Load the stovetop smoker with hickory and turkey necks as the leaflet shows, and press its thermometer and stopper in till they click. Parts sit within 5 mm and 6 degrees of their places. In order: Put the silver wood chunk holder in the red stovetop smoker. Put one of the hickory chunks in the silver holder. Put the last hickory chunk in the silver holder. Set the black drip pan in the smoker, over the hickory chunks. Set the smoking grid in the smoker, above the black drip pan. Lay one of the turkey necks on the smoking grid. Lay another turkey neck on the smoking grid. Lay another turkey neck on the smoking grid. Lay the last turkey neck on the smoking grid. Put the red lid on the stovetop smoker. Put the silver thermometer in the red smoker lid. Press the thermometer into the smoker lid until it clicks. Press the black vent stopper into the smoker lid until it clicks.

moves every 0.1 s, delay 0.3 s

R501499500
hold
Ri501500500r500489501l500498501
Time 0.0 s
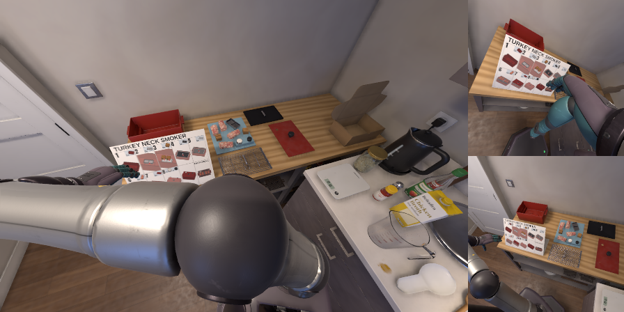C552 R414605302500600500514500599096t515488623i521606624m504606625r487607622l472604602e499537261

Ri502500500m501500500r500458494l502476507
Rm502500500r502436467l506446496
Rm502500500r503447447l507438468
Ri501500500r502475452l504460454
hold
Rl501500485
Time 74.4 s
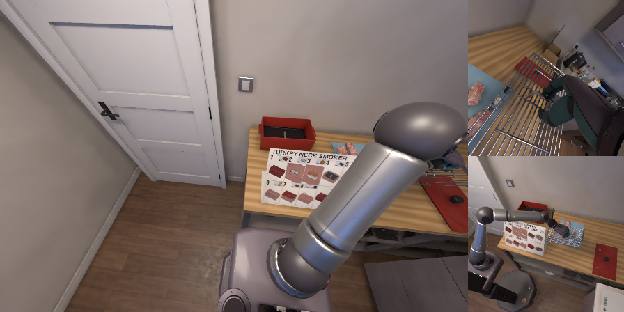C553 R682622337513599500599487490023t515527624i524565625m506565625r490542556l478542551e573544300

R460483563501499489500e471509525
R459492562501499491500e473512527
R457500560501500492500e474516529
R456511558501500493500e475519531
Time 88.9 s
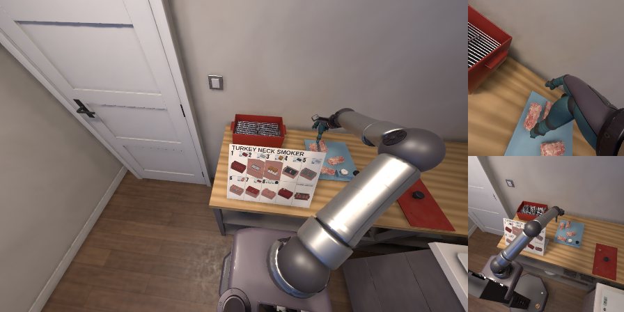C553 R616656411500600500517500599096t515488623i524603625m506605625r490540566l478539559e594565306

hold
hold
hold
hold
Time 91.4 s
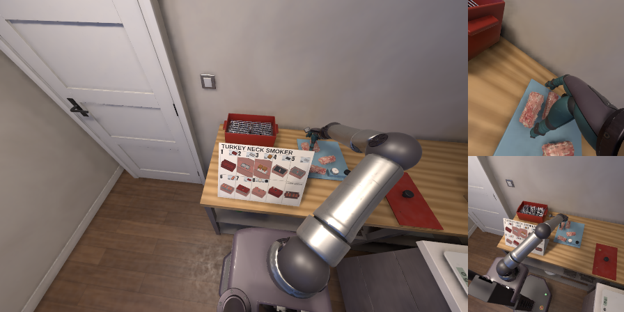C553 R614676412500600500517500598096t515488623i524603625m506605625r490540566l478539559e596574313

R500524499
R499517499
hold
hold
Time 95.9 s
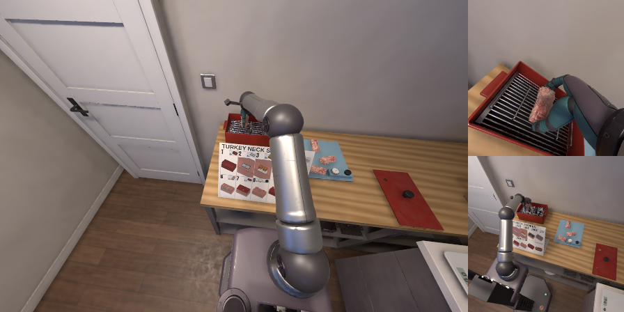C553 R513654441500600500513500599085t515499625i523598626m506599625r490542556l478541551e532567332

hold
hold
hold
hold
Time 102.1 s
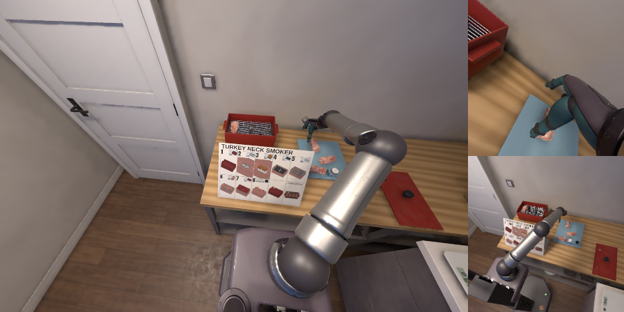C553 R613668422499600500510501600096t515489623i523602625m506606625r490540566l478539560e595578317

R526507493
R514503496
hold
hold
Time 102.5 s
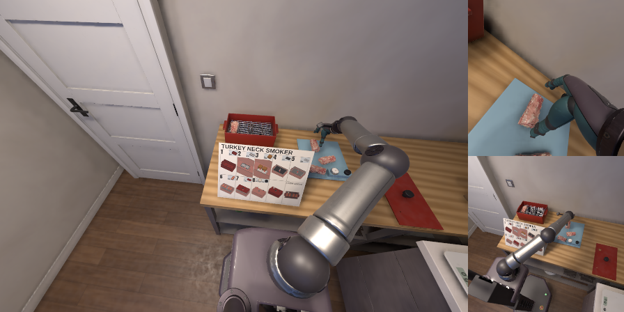C553 R630673419499600500510501600096t515489623i523602625m506606625r490540566l478539560e603588314

hold
hold
hold
hold
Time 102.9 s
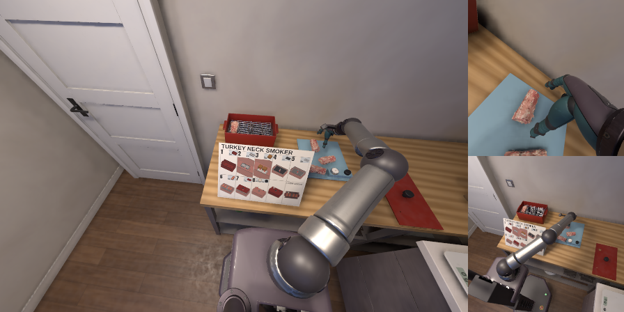C553 R634674418499600500510500600096t515489623i523602625m506606625r490540566l478539560e604591313

R497499500
hold
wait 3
R493502499
R488506500501501499500
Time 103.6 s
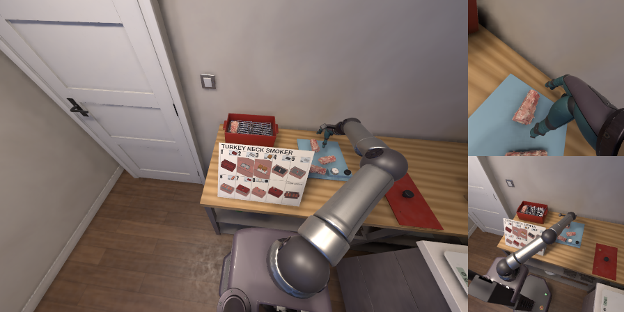C553 R634674418499600500510500600096t515489623i523602625m506606625r490540566l478539560e604591314

R487512500
R491517500
R496523499
R499527499
R499527499
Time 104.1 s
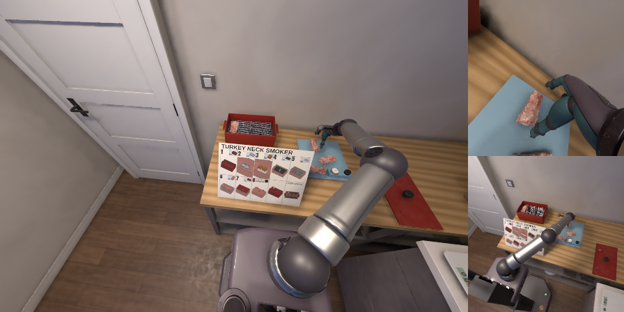C553 R631676419500600500510500599096t515489623i523602625m506606625r490540566l478539560e603590314

R499524499
R499516499
R499509499
hold
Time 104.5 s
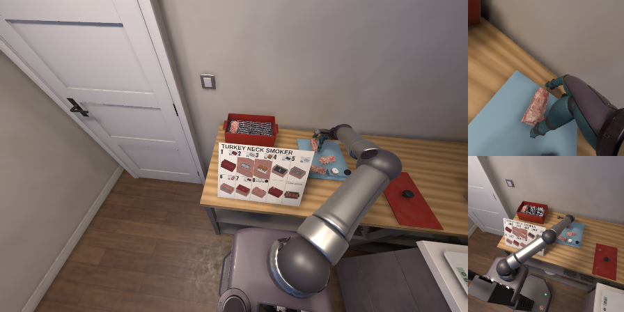C553 R631684419500600500511500599096t515489623i523602625m506606625r490540566l478539560e604594315

Rt500510501i500496500m500494500
Rt500516501i500490500m500488500
Ri500494500m500488500
Rt500499500i500505498m500488500
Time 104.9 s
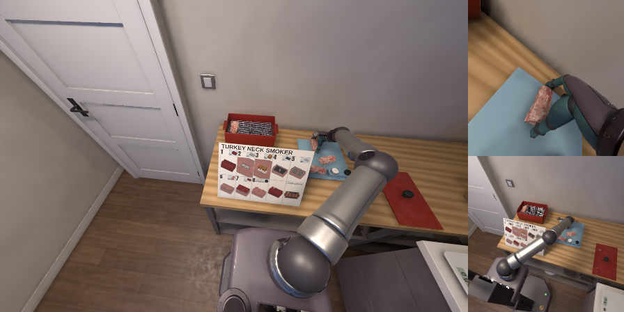C553 R631687419500600500511500599096t515489623i523602625m506606625r490540566l478539560e604597316

Rt500504501i500502500m500501500
Rt500508501i500498501m500499500r500500498l501501498
Rt500517502i500495502m500499500r500500497
Rt500513501m500495500l501501497
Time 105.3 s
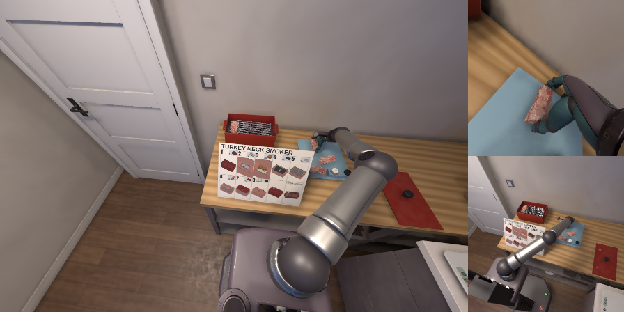C553 R631688419500600500511500599088t515495624i524601625m506595625r490540566l478539560e604597316

Rt500512501i500494502m500492500r500500497
Rr500500497l500500498
Rl500500498
Rr500500497l500500498
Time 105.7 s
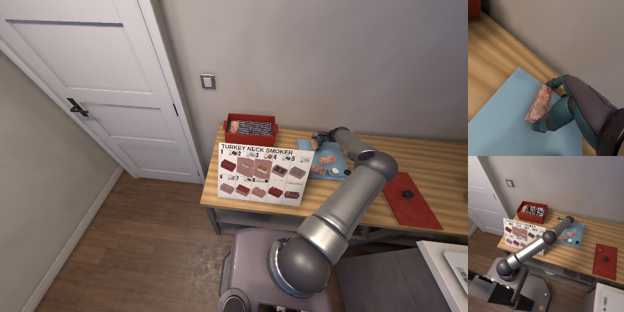C553 R631687419500600500511500599085t515500625i524602626m506598625r490540563l479540557e604597316

hold
Ri499495501r500501497l500501498
hold
R497493499
R495482500t501512501r500501498l500501498
R484469502
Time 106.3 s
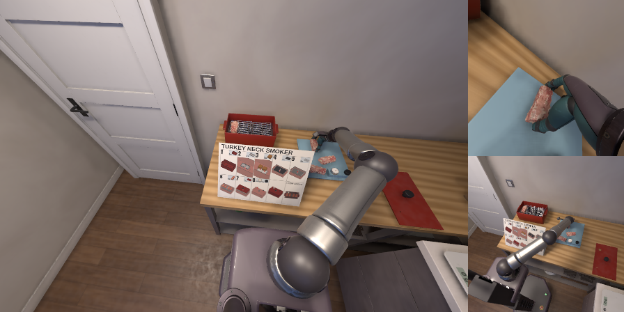C553 R631687419500600501511499599084t515499625i524600626m506597625r490540559l479540554e604597316

R468461505
R451458509r499501499
R439460511e470456508
R433462512e464457510
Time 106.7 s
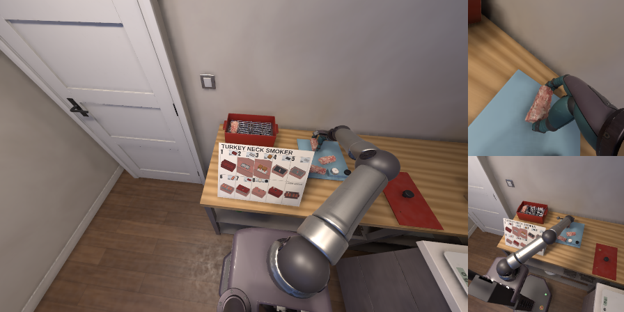C553 R629684419500600500511500599084t515499625i523600626m506597625r490542557l478542552e603594315

R430464512e460460511
R429465513e457463512
R429466512e455467512
R429466512e454470511
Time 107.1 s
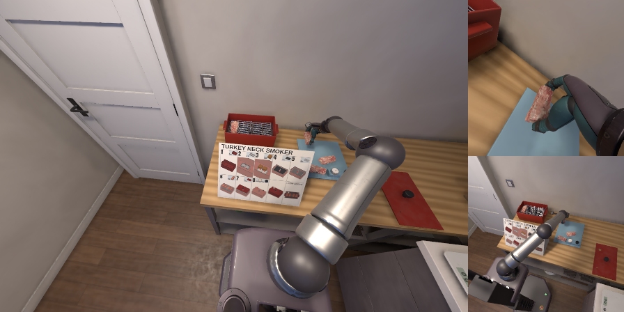C553 R614672422500600500511500599084t515499625i523600626m506597625r490542556l478542551e595580317

R429466512e453473510
R429468513e452477510
R428472513e452482510
R426479513e451488512
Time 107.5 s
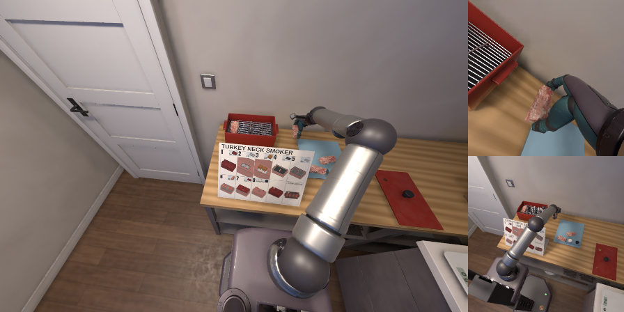C553 R593662426500600500511499599084t515499625i523600626m506597625r489542556l478542551e582569321

R424487514500501500500e451494513
R423494514e450499515
R423499514
R423502513
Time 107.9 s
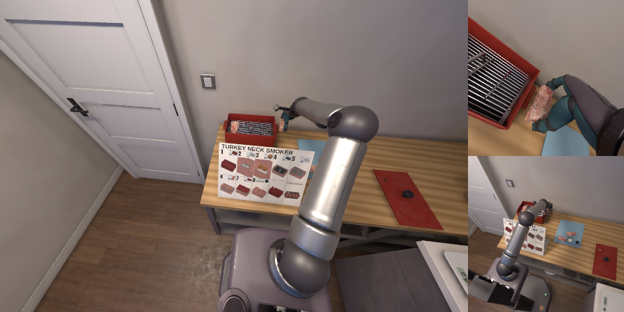C553 R571654431500600500511500599084t515499625i523600626m506597625r489542556l478542551e568562323

R423503513t499511501i500496501r500501500
R424502514
R427503513
R435503511
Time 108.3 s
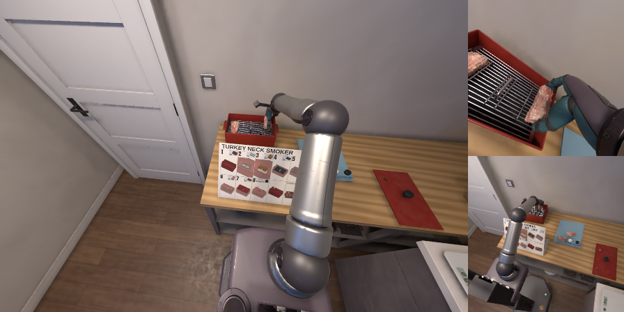C553 R548653435500600500512500599084t515499625i523600626m506597625r489542556l478542551e553562328

R446502509
R462501506
R478499503
hold
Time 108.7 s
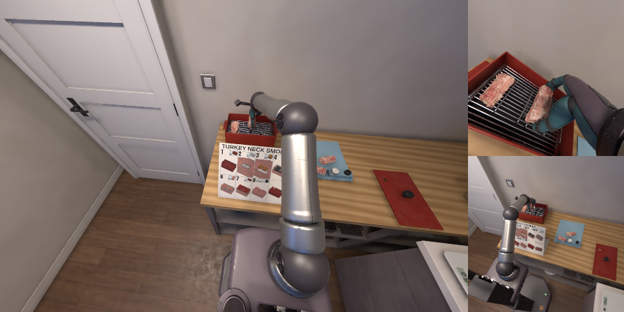C553 R525654440500600500512500599084t515499625i524600626m506597625r490543556l478542551e539566332

hold
hold
hold
hold
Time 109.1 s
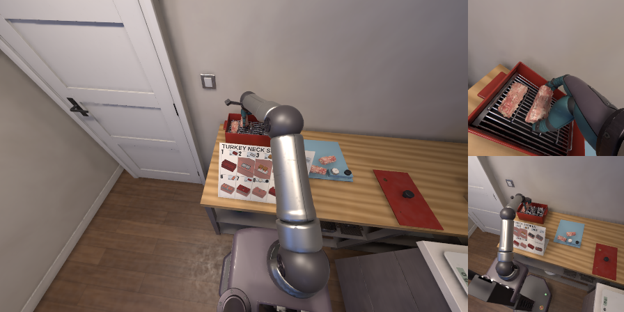C553 R516654442500600500512500599084t514499625i524600626m506597625r490543556l478542551e533569333

hold
R502499498t501512501
R503499498
hold
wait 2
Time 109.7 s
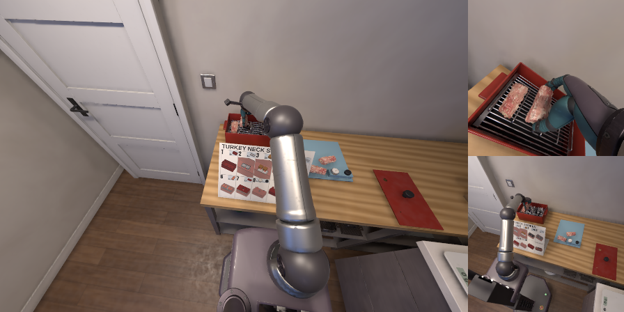C553 R516655442500600500512500599084t515499625i524600626m506597625r490543556l478542551e533569333

hold
R500505499
R500513499500499500500
R500523499
R500531499
R501534499
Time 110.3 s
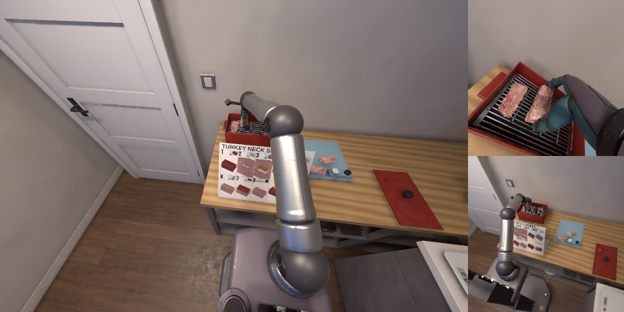C553 R516655442500600500512500599084t515499625i524600626m506597625r490543556l478542551e533569333

R501532499
R501526498
R501518499
R501511498
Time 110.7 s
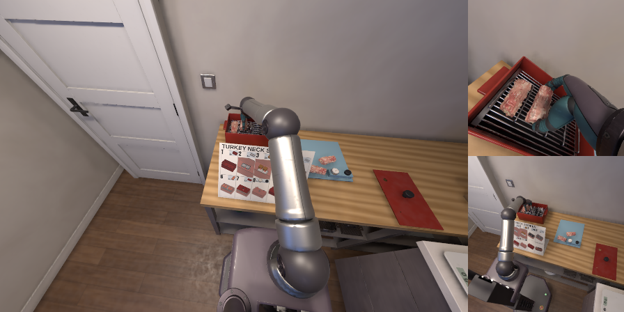C553 R516663442500600500511500599084t515499625i524600626m506597625r490543556l478542551e532573335

hold
hold
hold
Rt501509501i499497501m500495501
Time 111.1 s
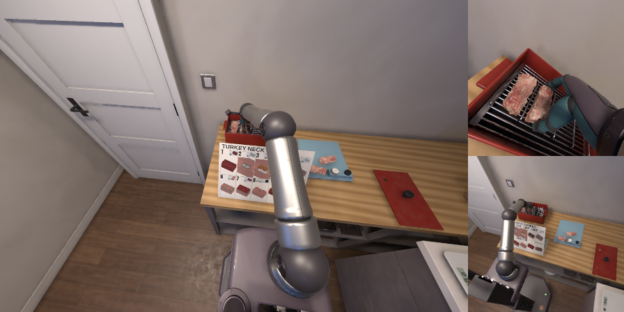C553 R516670442500600500511500599084t515499625i524600626m506597625r490543556l478542551e531577337

Rt500503500i500499500m500498500
Rt500499500i500501500m500501500
Rt500497500i500502499m500503499
Rt500496500i500503499m500506500
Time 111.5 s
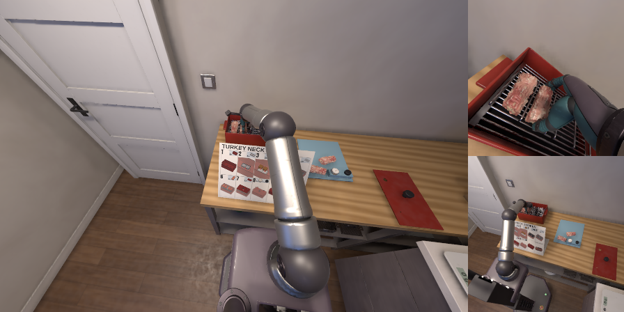C553 R516671442500600500511500599085t515499625i524600626m506597625r490543556l478542551e531577337

Rt500492499i500504499m500508500r500498503l501498502
Ri500506498m500505500r500499503l501497503
Rr500498507l501498505
Ri500502500r500500504
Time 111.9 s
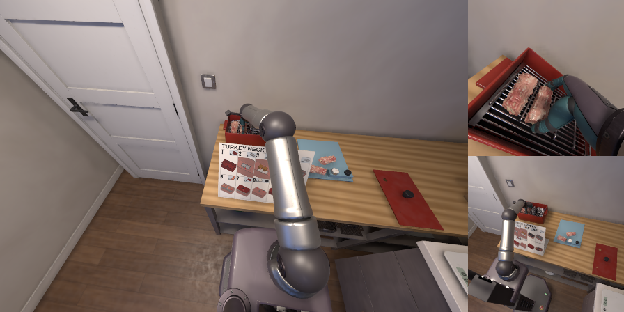C553 R516671442500600500511499599090t515495624i523601626m506600625r490543556l478542551e531577337

Ri500499500r500499503
R501497499r500500502l500500502
R502488498r500500502
R506476497500502500500r500500502l500500502
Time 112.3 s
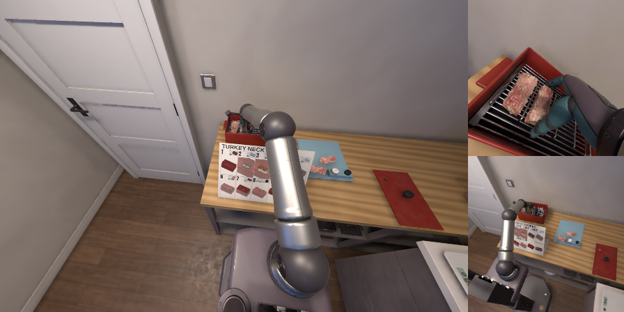C553 R516671442500600500511500599096t515489623i523607624m506605625r490541562l479539556e531577337

R519465491500505500500r500500502
R534459484500509500500l501500502
R550463477500513500500
R560470473500516500500r500499501
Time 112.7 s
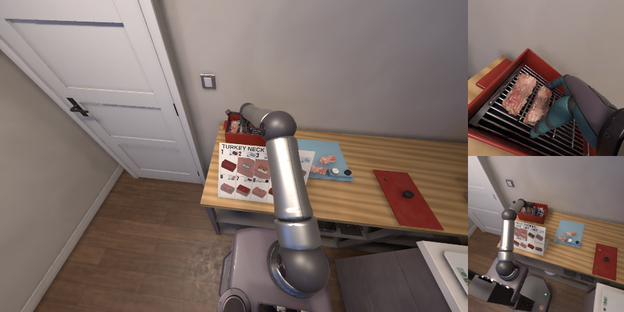C553 R516668442500600500511500599096t515489623i523601626m506605625r490541564l478539558e531576336

R566480471500518500500e514470480
R569489470500519500500
R571494469500520500500
R571498468500520500500
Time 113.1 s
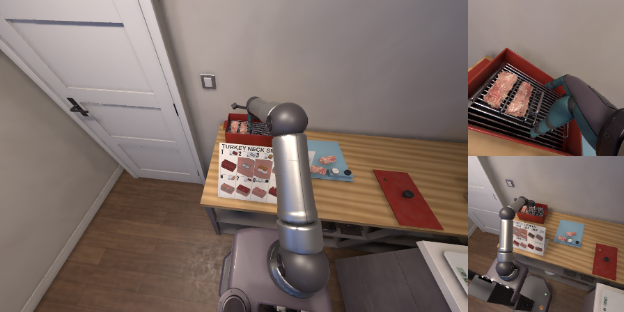C553 R528657437500600501522499598096t515489623i523601626m506605625r490541566l479539560e534565330

R571502468500520500500
R570505468500520500500
R570509469500519500500
R570512469500519500500
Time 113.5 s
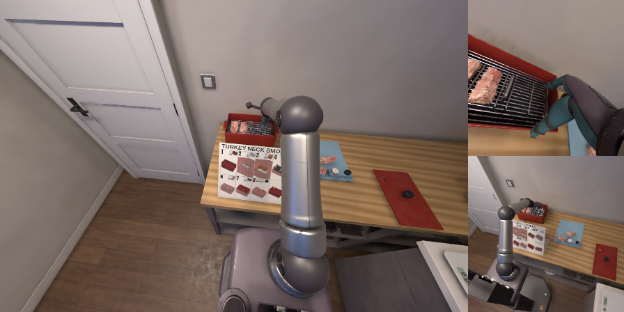C553 R549655428500600501541499591096t515489623i523601626m506605625r490540566l479539560e538557325

R570514469500519500500
R569515469500519500500
R569515469499519500500
R569515469500519500500
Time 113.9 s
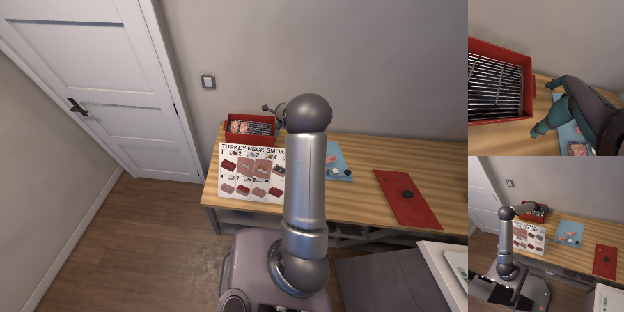C553 R570657419500600501559499581096t515489623i523601626m506605625r490540566l479539560e540555323

R569515469500519500500
R570515469500520500500e522510507
R569515469500520500500
R569515469500519500500
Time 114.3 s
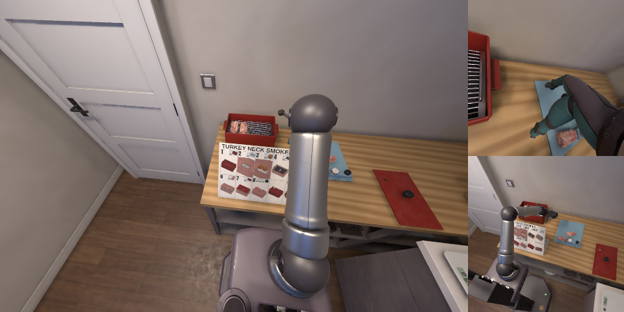C553 R590662410500600500574500567096t515489623i523601626m506605625r490540566l479539560e544556324

R569515469500519500500
R569515469500519500500
R567514470500519500500
R563514472500518500500
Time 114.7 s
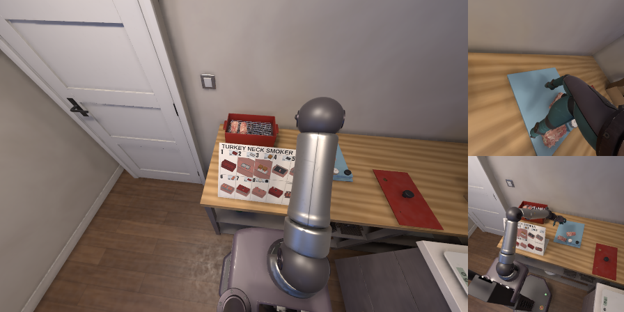C553 R611667401500600500586500551096t515489623i523601626m506605625r490540566l479539560e551559326

R553511475500515499500
R541509480500511499500
R526505487500507499500
hold
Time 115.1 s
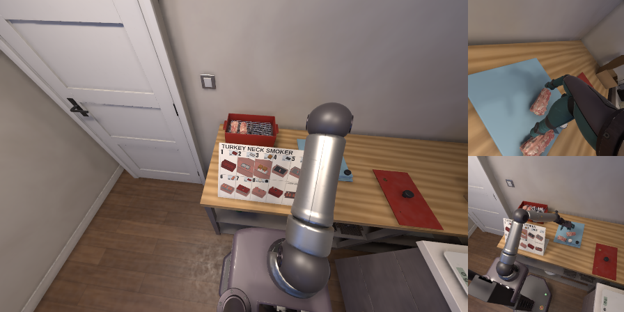C553 R631671392499600500594500533096t515489623i523601626m506605625r490540566l479539560e559565328

hold
hold
hold
hold
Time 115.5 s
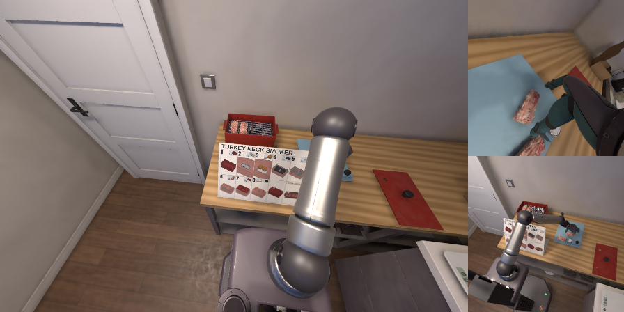C553 R642674387500600500597500523096t515489623i523601626m506605625r490540566l479539560e564568329

hold
hold
R499500499
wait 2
R497503506
R495507511500499501500
R495513511
R497517507
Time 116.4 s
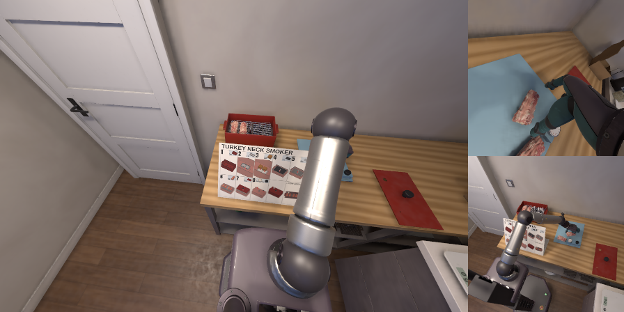C553 R642674387500600500597500523096t515489623i523601626m506605625r490540566l479539560e564569329

R499523502
R499527500
R499527500
R499524499
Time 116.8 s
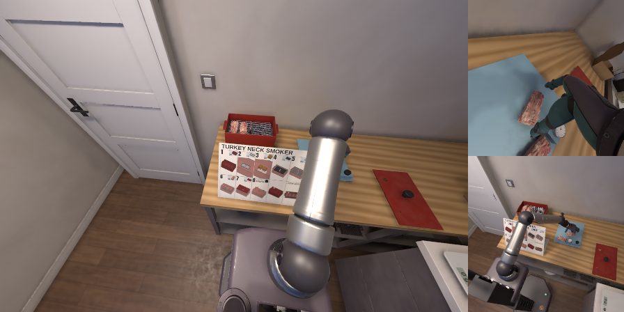C553 R641677390500600500597501524096t515489623i523601626m506605625r490540566l479539560e564572331

R500516499
hold
Ri501504499
Rt500505501m500494500
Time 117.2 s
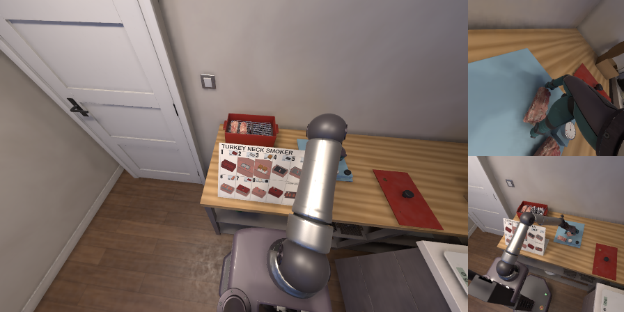C553 R641685390499600500597501524096t515489623i523601626m506605625r490540566l479539560e565577334

Rt500511501i500502499m500488500
Rt500514501m500488500
Rm500494500
Rt500503501i500499500m500499500r500500499l500500499
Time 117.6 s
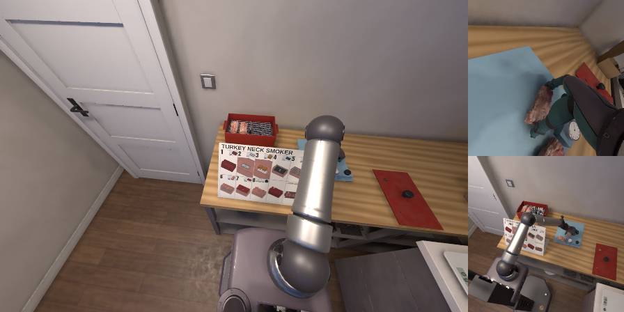C553 R641688390499600500597501524096t515489624i524603625m506604625r490540566l479539560e565579335

Rt500508502i500497501m500497500r500500497l500500498
Rt500511502i500496501m500495500l501500497
Ri500498500r500500497
R500500499t500512501i500497500m500494500r500500497l501501497
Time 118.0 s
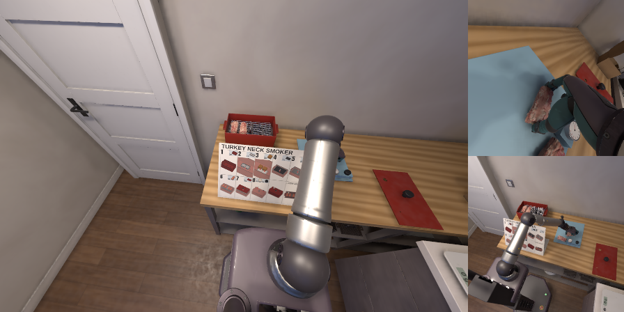C553 R641688390500600500597500524088t515496624i523601626m506597625r490540566l479539559e565579335

Rr500500497
Ri500496501m500493500r500500497l500500498
Rr500500497l500500498
hold
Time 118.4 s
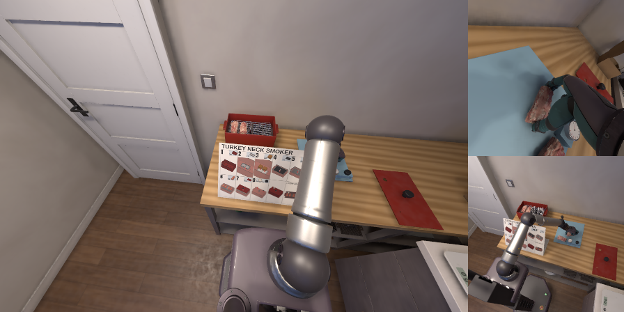C553 R641688390499600500597501524085t515498625i523600626m506597625r490540561l479540555e565579335

R499498499r500501497l500501498
R497489500
R492477502500498500500
R479467509500493500500r500501499l500501499
R463462516500488500500e485468487
R449463524500483500500
